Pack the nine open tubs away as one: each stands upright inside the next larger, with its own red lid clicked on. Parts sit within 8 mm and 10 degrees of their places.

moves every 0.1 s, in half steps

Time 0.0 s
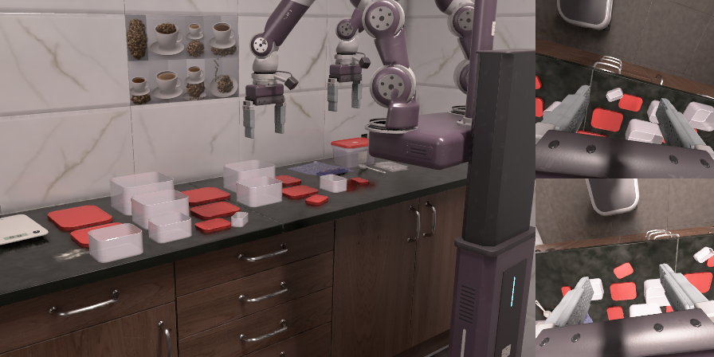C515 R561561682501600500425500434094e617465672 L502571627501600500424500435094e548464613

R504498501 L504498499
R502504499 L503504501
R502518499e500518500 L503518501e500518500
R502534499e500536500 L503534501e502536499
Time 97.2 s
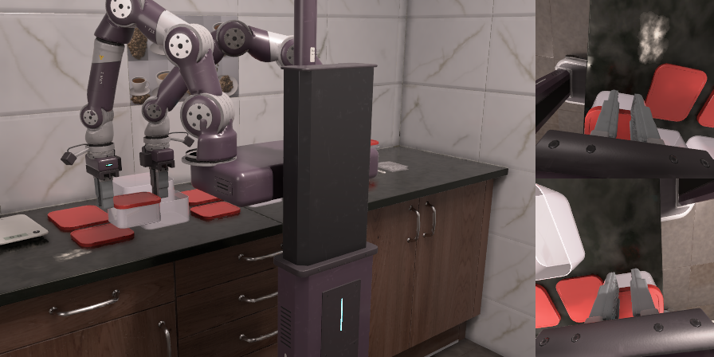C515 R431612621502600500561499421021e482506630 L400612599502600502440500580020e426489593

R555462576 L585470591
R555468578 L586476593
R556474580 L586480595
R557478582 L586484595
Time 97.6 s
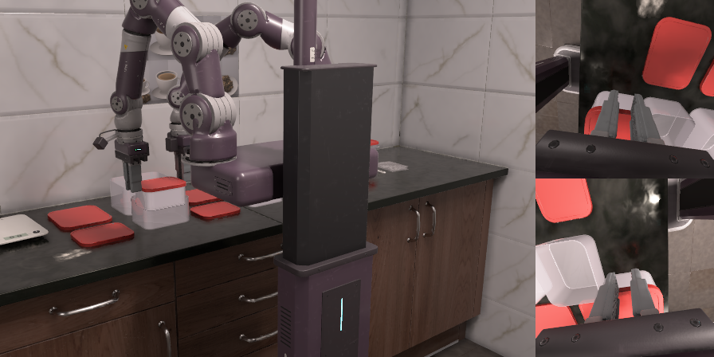C515 R447605641502600499561498421021e492496640 L416606619502600501440500580020e438484602

R557482582 L586488595
R557486582499500504500 L585490597
R557490582 L585492597
R557492584 L585494597505500496500
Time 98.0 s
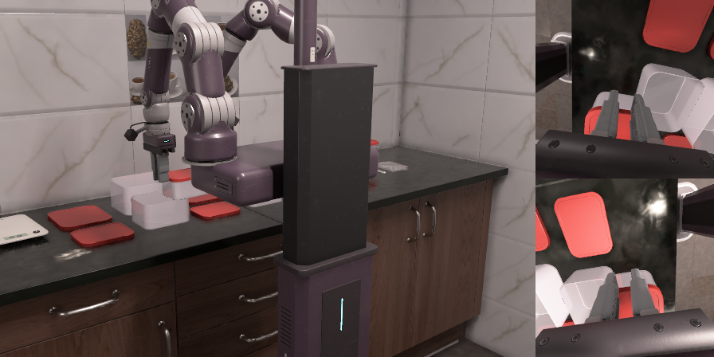C515 R461603660502600499561498421021e501490649 L431604637503600500440501580020e447484612

R557494584 L583494598
R559496583 L583496598
R560498585 L584496600
R560498585 L584496600
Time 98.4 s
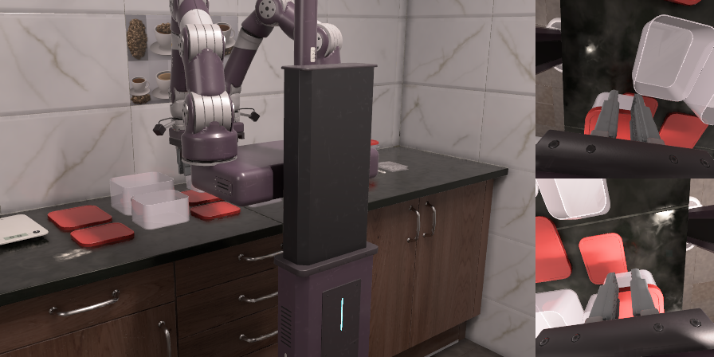C515 R476603679501600499562499421021e509489658 L446605656501600500439501580020e455487622

R560498585 L584498600
R562498584 L584498600
R562500584 L584498600
R562500584501500502500 L582498600
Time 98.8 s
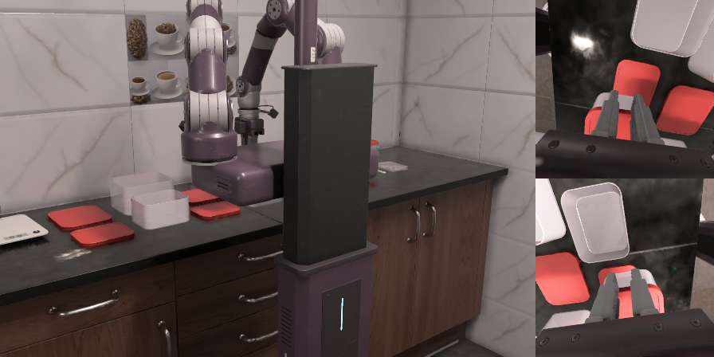C515 R490603698501600499562499421021e517489668 L460605675501600500439501579020e463492632

R562502584 L582500598
R563504582 L581500597
R558506573 L576502588
R547506562 L567504576
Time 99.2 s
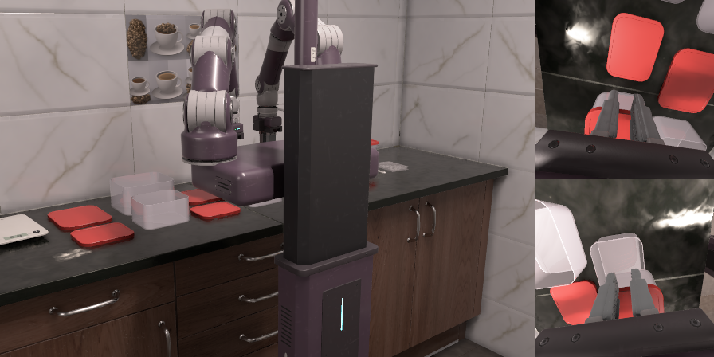C515 R504605717501600500562499422021e523492678 L475607693501600500439501579020e471501642

R535508545 L553506560
R523510528 L539506544
R508508510 L526502525505502496500
R497502499 L515496514
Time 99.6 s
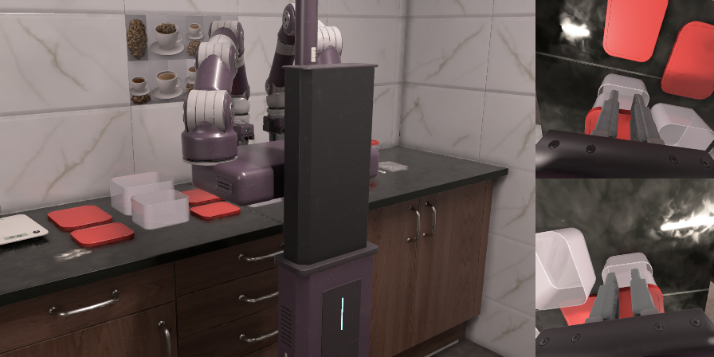C515 R511607725501600500562499422021e526495684 L481609701501600500439501579020e475508647

L511494507
hold
R492500490
R492506490498504505500 L507500508504504499500
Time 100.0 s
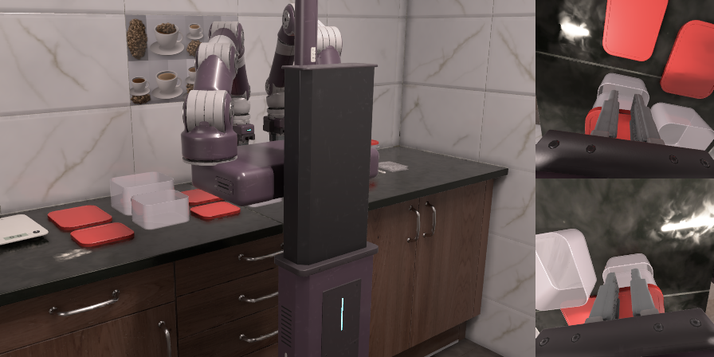C515 R511607725501600500562500422021e526495684 L481609702501600500439501579020e475508647

R492514490496506508500 L505504509504506501500
R493518487497508510500 L505506509503508503500
R493520487497508510500 L505508509503508503500
R494532489 L506524506
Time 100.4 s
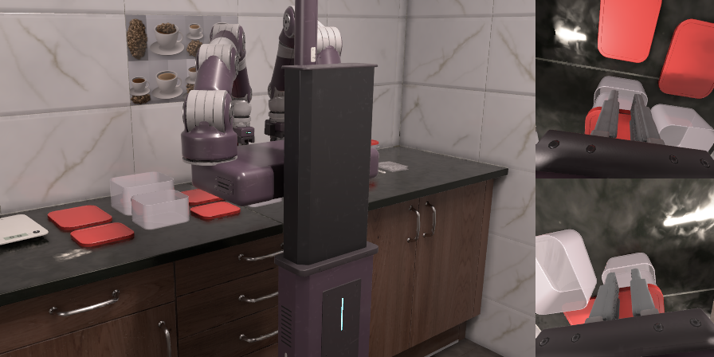C515 R511611725497600500559501419021e527497685 L480611702498600500442499582020e476510648

R493548492 L508542506504502499500
R494556494 L508552504
R496554495 L508552506
R495540493 L508538504
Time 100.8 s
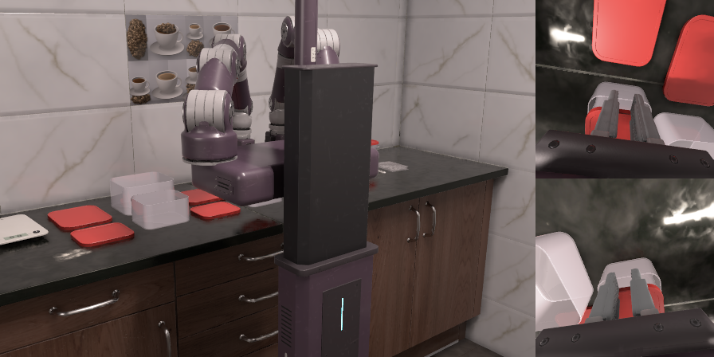C515 R511622725497600499558501419021e525504691 L480622703497600500442499582020e476517651

R495522491 L507522502
R495508491 L507506502
hold
hold
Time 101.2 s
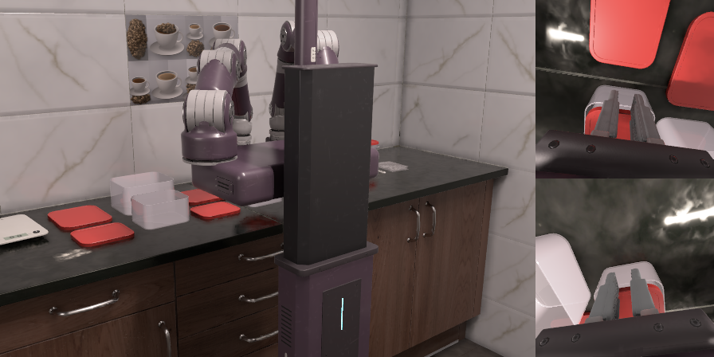C515 R511625725496600499558502419021e525507692 L480625702497600500443498582020e476519652

hold
R494500496498500501500 L508498504
L507500502501502497500
R499500498500500500500 L504498501
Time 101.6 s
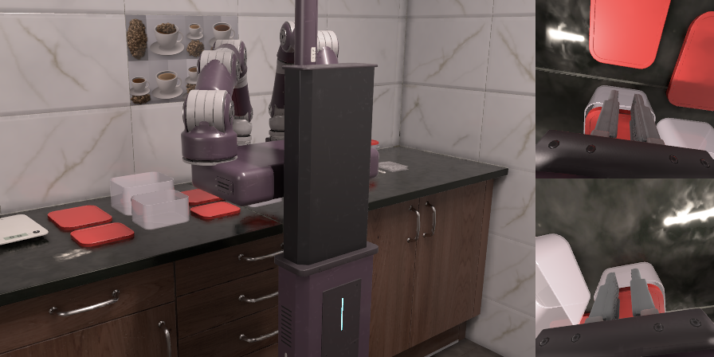C515 R511625725497600499559501419021e525507693 L480626702497600499443499582020e476520652

R504498501501500497500 L502496499500500500500
R508496504 L496494495
R508490504 L492492490
R501478497 L490480489
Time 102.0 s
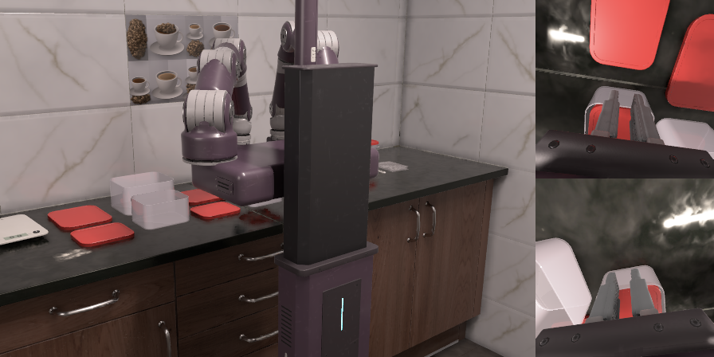C515 R512625726498600500559501419020e525507693 L480625702497600499443499582020e476519652

R490466489 L484466484
R471462472501500497500 L468462471499500503500
R452468455502500495500 L448470455
R435482442502500495500 L432484439497500503500
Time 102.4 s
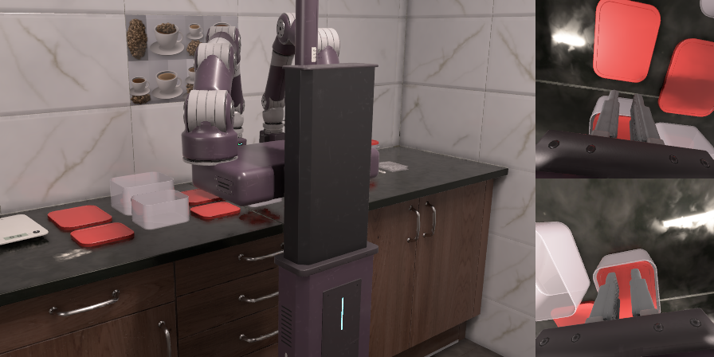C515 R507618721500600501559501419020e522501687 L474619697496600499443498582020e473511648

R424496436502498495500 L420498431494498502500
R420508435502498495500 L418508429495498504500
R420514435502498495500 L418514429
R424520434502500495500 L420520429495498504500
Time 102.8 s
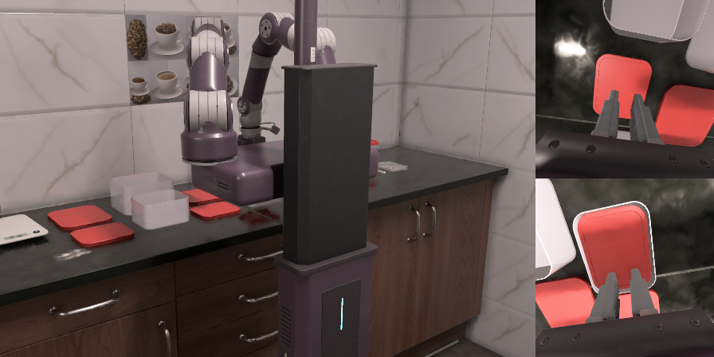C515 R489620707505600504559500420020e510501679 L455620681495600497442499581020e463506644

R429528436503500497500 L424528434495498504500
R447544453501498497500 L445544452
R468558471 L466558470499500503500
R487558488 L485558486
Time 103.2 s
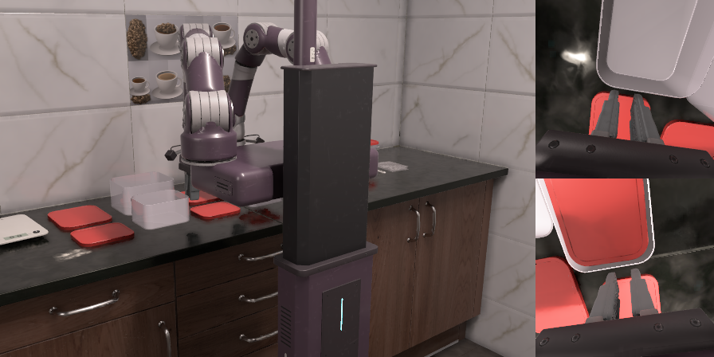C515 R479630698508600505560499420020e499508675 L444631672494600495441501581020e455509644

R496546495 L497544497
R501524497501500502500 L502522499
R501506497 L502506495
hold
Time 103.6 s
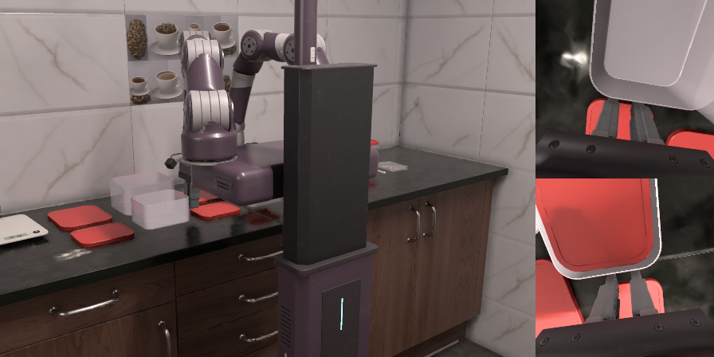C515 R479634698507600505560500420020e497513677 L444635672493600494441500581020e455514646

hold
hold
hold
L500500500
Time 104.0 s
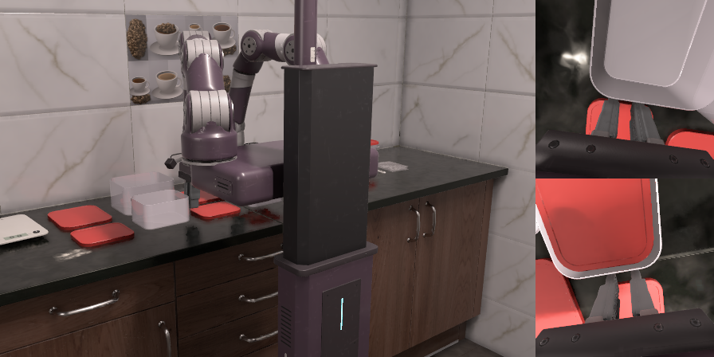C515 R479634698507600505560500420020e497513677 L444635672493600495441500581020e455514646

R499498496 L497500499
hold
hold
hold
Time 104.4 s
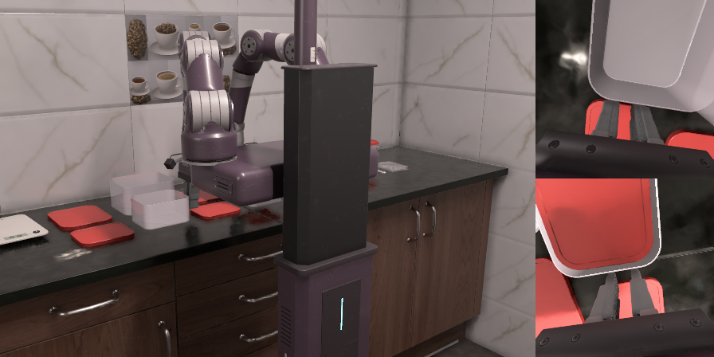C515 R479634698507600505560500420020e497513677 L444635672493600495441500581020e454514646

R502514499 L501510497
R502526499 L501520497498500501500
R499530498 L501526497
R499526498 L501526497
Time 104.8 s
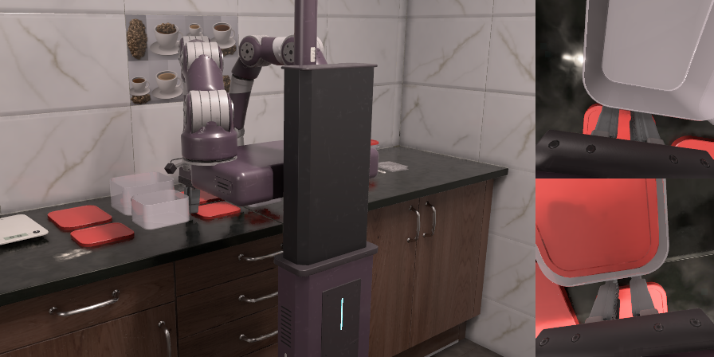C515 R479640698507600505560499420020e496517678 L444640672493600493441501581020e454518648

R501520497 L502520499
R501512497 L502510499
R496504495 L504502501
R491498493 L510500503
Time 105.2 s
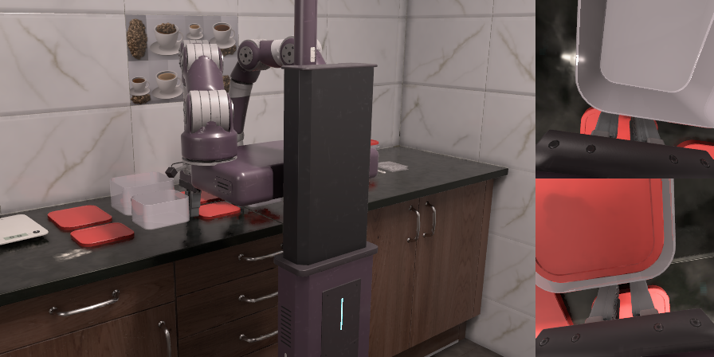C515 R478642697507600505560500420020e495520678 L445642672493600494441501581020e454520649

R490498491499500503500 L510500505503500497500
R489494493 L511496507505500496500
R489476493498500505500 L512478509
R489454493 L510456509503500497500
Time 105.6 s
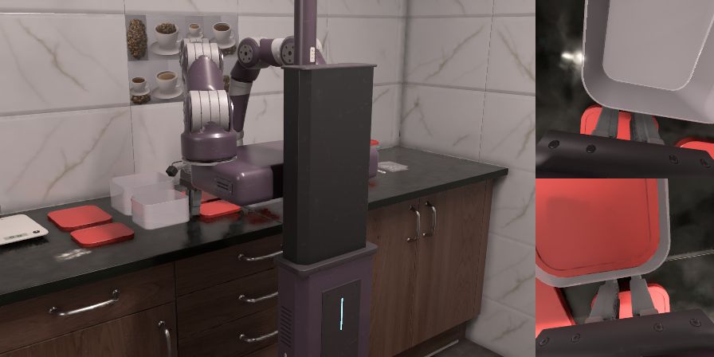C515 R478639697507600504560499420020e495519678 L445640672493600494441501581020e454519648

R492430494 L513430512
R497416499 L519414517
R516410516 L539408533
R537418532 L560416551
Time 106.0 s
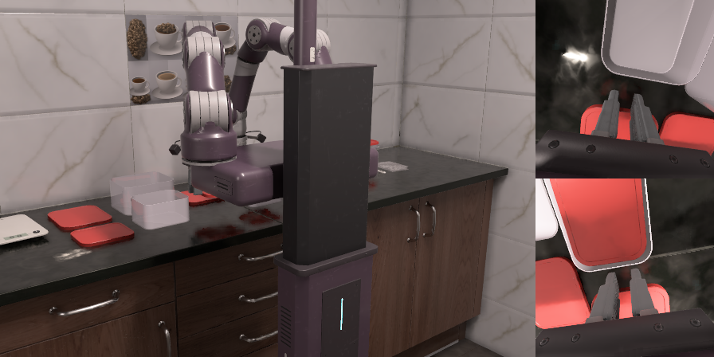C515 R482623700507600505560500420020e501506675 L449623675493600493441501581020e458508643

R555442548 L582440569
R567464559 L594462581
R573482563 L603480587508502493500
R574492561 L603488587
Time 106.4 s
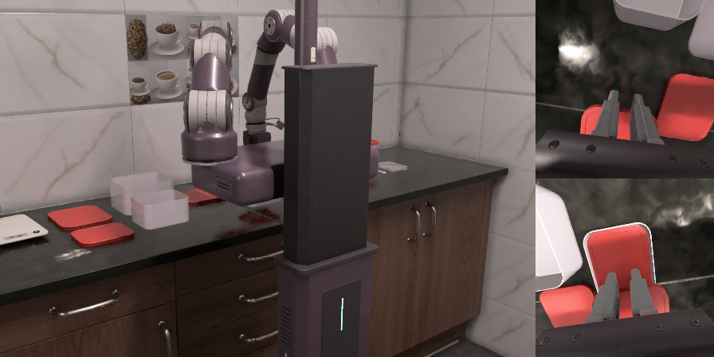C515 R498616714506600504560500420020e513499680 L465617689492599492441502580020e468508646

R567500553495502504500 L598494578
R556504544 L586500569
R538510529 L569506556
R522516514 L553510543
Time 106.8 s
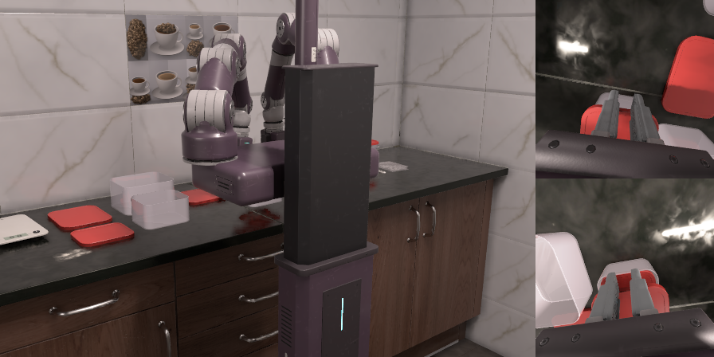C515 R511618725506600504560499420020e522501687 L478620700492599492440502580020e476516651

R504512501 L535504528
L524496519
hold
R488500485
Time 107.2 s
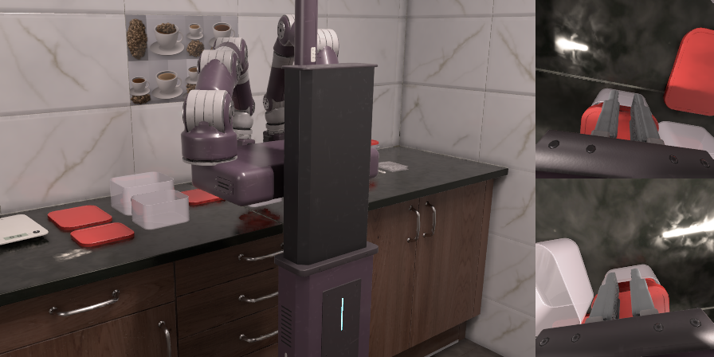C515 R512619726506600504560500420020e523502689 L479621701492599493440501580020e477519652

hold
R489504487496502506500 L518492515
R489516487494502508500 L518500515505502496500
R491528486491504512500 L516508516502504499500
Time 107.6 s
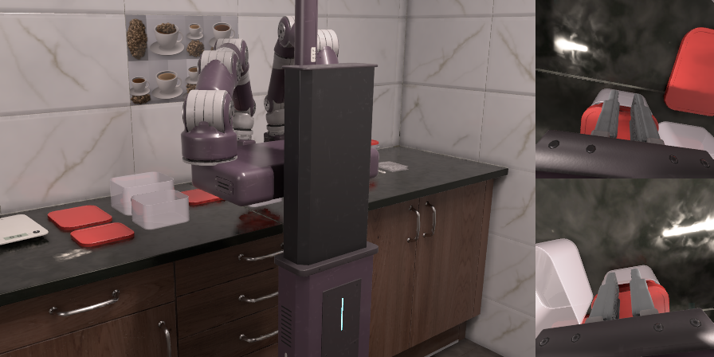C515 R512621726505600503560500420020e523503690 L479622701491599492441501580020e477519652

R491528486 L516512516
R489520487 L517510513505504496500
R486518486 L517512511
R486520486 L517514511
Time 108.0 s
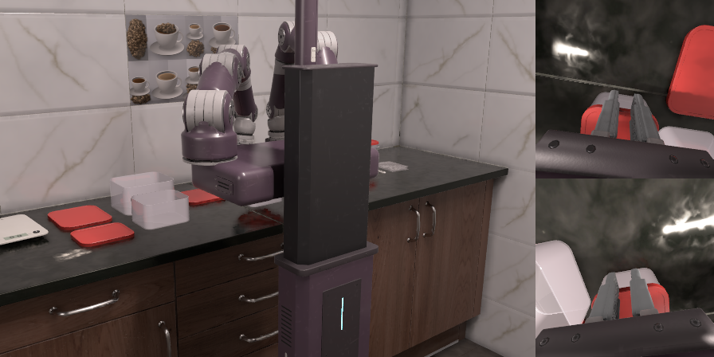C515 R512626726503600502559500419020e523507693 L479626701489599490442502581020e478524654

R487520488 L517514511
R489518487 L517510513
L517508513
R489514487
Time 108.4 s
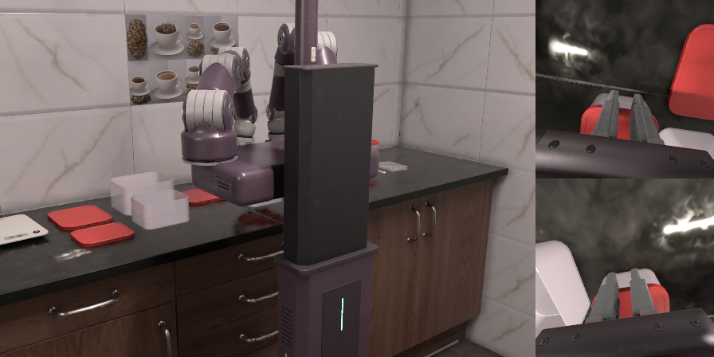C515 R512627726503600502559500419020e523509694 L479627701489599491442501581020e478525654

hold
hold
R486496486 L515490512
R483476483 L512470509
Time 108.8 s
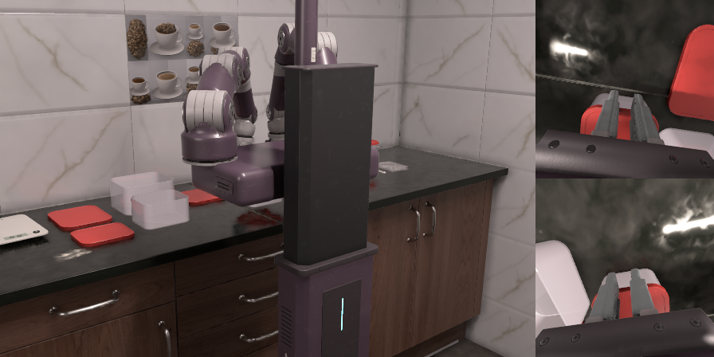C515 R512627726503600501559500419020e523509694 L479627701489599491442501581020e478525654

R472450476 L501444502
R462432465 L490424489
R442428450 L470422475
R424434442 L454428465
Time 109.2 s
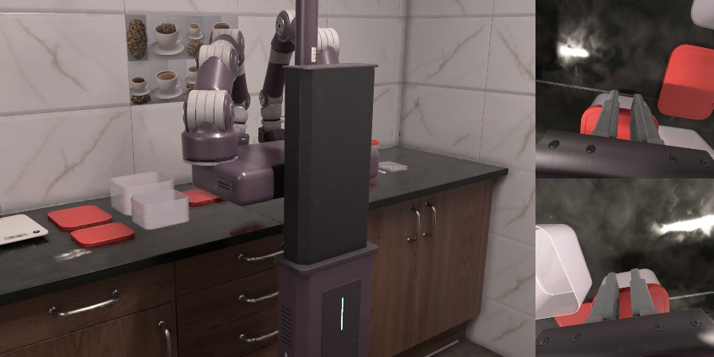C515 R505614721503600502559500419020e521500686 L472614696489599491442501581020e475513649

R412448438 L440440462
R407460435 L435452459
R404468432 L431462454
R403474430 L430468453
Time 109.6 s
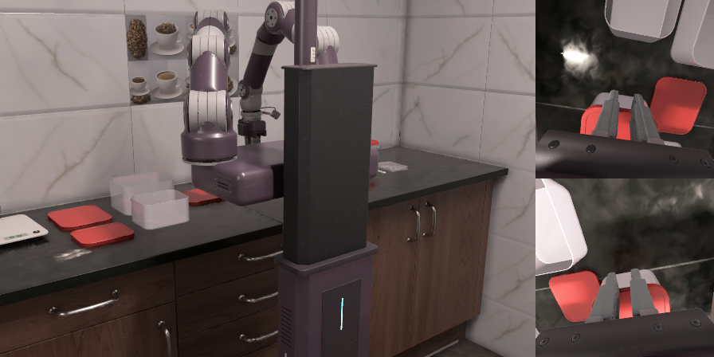C515 R489606709504600502559499419020e514494676 L456606685490599492442501581020e466501641

R403478428e477496476 L427474449503500497500e457458469
R401482429498500505500 L427480449
R401486431 L424484448
R399488430 L424488448
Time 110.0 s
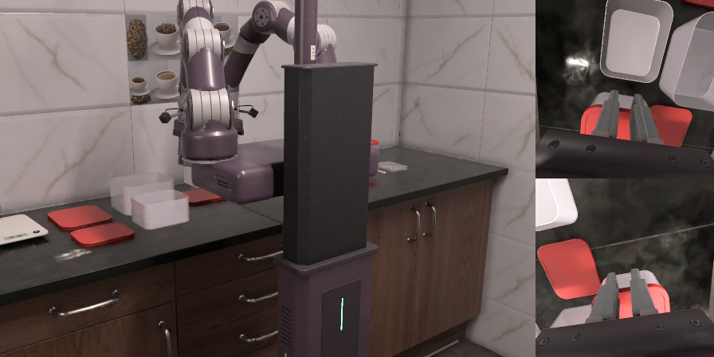C515 R471604697505600502559499419020e506494668 L438602672490599492442501581020e456493634

R399488430 L422488447
R399490432 L422488447
R401492431 L424490446
R405492434 L426492448
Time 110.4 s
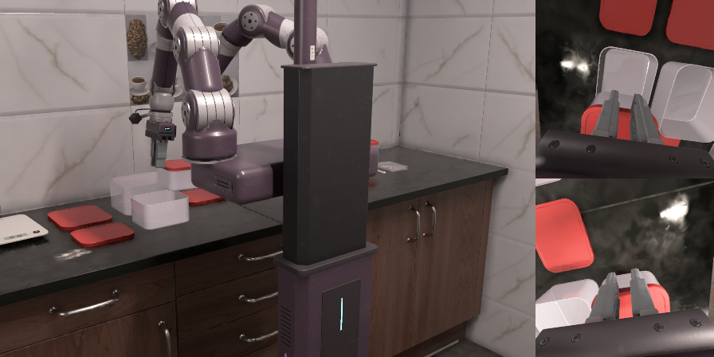C515 R453603684506600502558498419020e496497662 L420601660491599492442501582020e446490626

R413494440 L435496453
R424498446 L445500460
R440502457 L460506472
R455504469 L476508481
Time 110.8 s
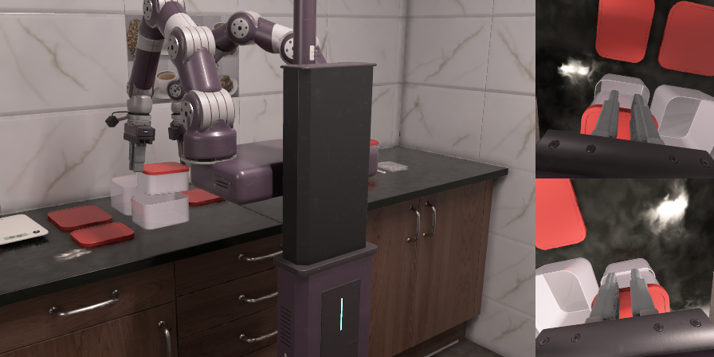C515 R441604675505600502558498419020e489501657 L408602652491599492442501582020e439490621

R472502480 L493504492
L504500501
hold
hold
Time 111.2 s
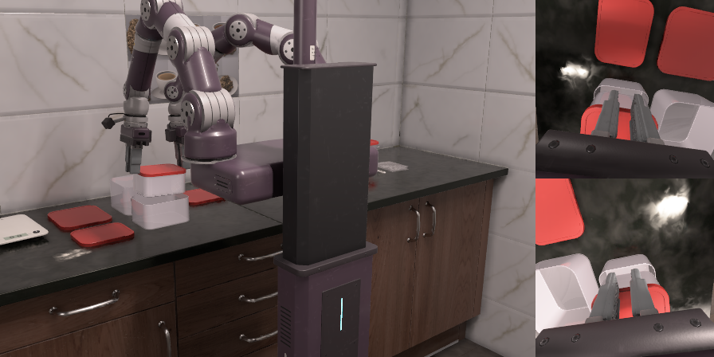C515 R439605674505600502558499419020e487503656 L406603651491599492442501582020e438490621

R489494493
R489494493499500504500 L510500505
R487500494503498501500 L510512503506498494500
R486510496506496498500 L509528501509496488500
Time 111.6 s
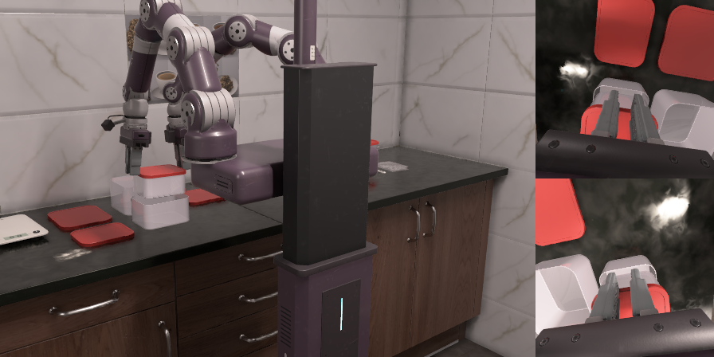C515 R439606675507600504559499419020e486503656 L406605650492599494441501581020e437491621

R486530496504496499500 L509546501
R490550495 L508558504
R492560494 L508564504
R494560496499500504500 L510562503
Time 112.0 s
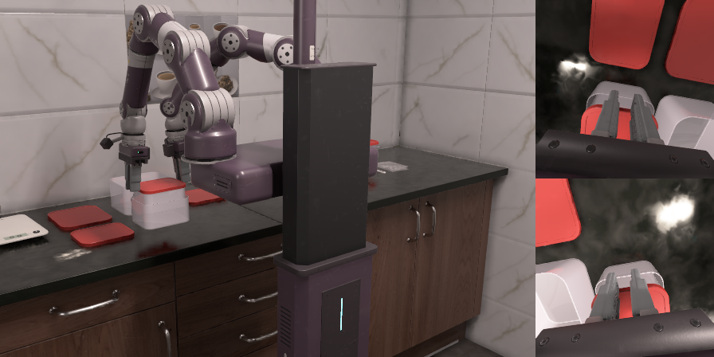C515 R439617675509599505560499420020e482510657 L406617650495600495441501581020e432498625

R494544496 L510546503
R494524496 L510524503
L509508501
L509500501502500499500
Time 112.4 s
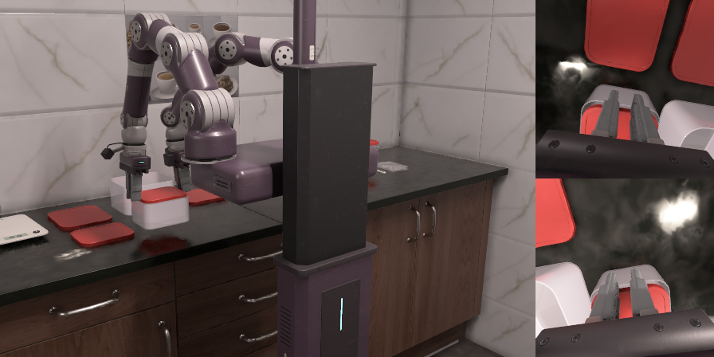C515 R439623675509599505560499420020e480515657 L406623650495600495441501580020e430503628

hold
R494496496 L508498504
hold
R494498496 L508500504
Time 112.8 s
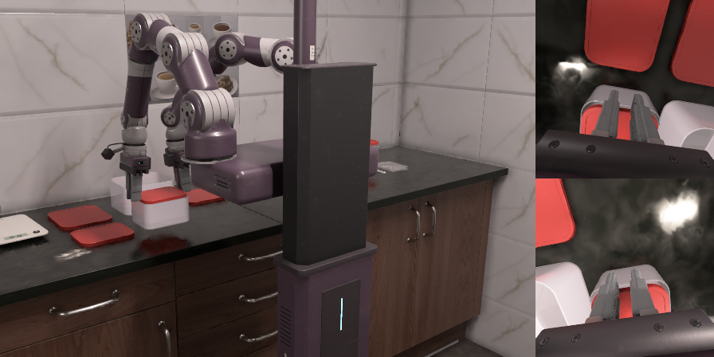C515 R439623675509599505560499420020e480515657 L406623650495600495441501580020e430503628

R496500495 L508502504
R499500498499502503500 L504500501500502500500
R503496501500502500500 L499498498499502503500
R508494504 L497494497
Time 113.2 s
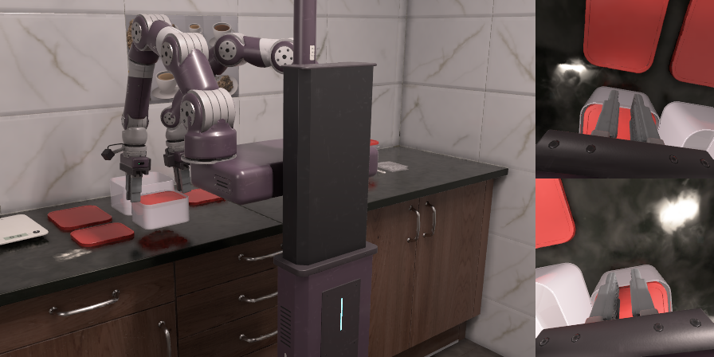C515 R439623675509599506559499420020e480516657 L406623650493600494441501581020e430504628

R512492504 L495490493
R506480500501500502500 L492478490
R495466491 L489466487
R476460475501500502500 L474462475502500499500
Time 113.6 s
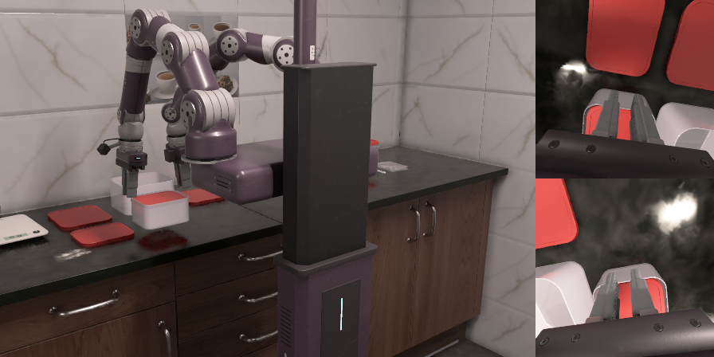C515 R439618674508599506559500419020e481513657 L403618648494600495441500581020e429501626

R459464462499500504493 L458464460504500499493
R443476448500498506500 L439474443506500500500
R434488439501498508500 L430486434506500500500
R430496434501500508500 L427496430506500500500
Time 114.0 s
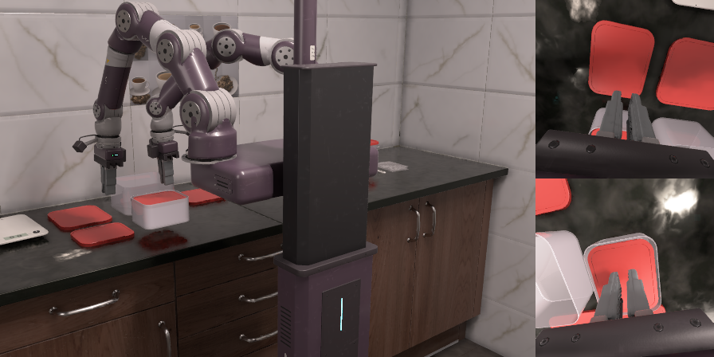C515 R426614663504600507560503420013e478513650 L390614636495600500441497581013e423497616

R430502434501500508500 L427500430506500500500
R432506435500500511500 L427504430506500500500
R433512437500500511500 L427508432506500500500
R439532443499500509500 L434528439504500501500
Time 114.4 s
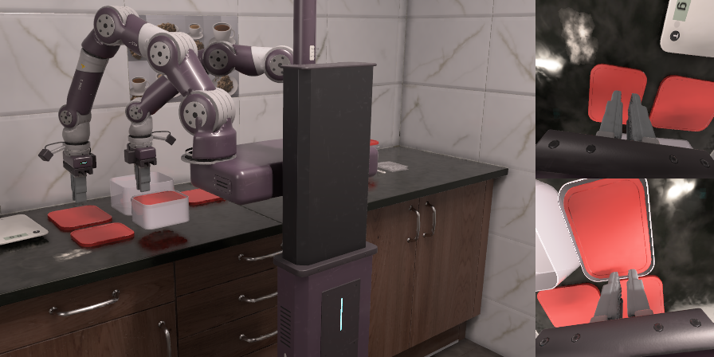C515 R413616651499600507560506420013e472521643 L376615624496600504441494581013e414500605

R452554453500500506500 L446550449504500501500
R474568473 L470568470
R492570490 L492570490
R502560499 L503560501
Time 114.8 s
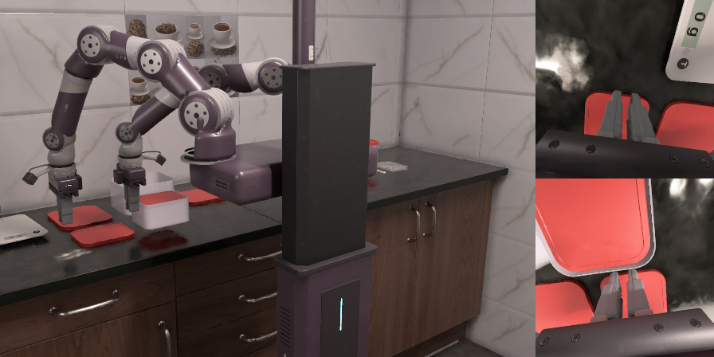C515 R406630644497600507559508420013e467535639 L368630617497600507441493581013e405511601

R505544502 L505542502
R504524501 L504522501
L504506499
hold
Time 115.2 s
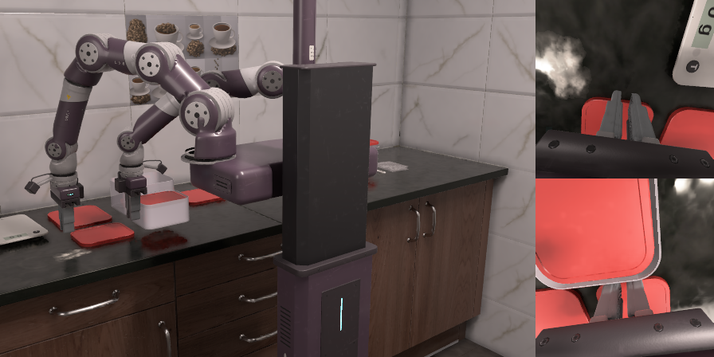C515 R406635644496600507559508420013e467540639 L368634617496600506441493581013e403515602

L502498499
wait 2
R504498501
L504496501
R504496501
